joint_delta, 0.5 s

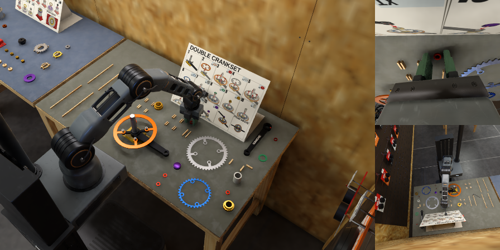R joints 14 57 79 0 43 -22, 584 -133 20, 0 0 -100, 14 -99 0, 28. Torso joints 584. Base. Camera -281 -723 1273, 51 36 -78, 58 -82 0

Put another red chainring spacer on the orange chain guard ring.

R500517491500492500500 B500500500
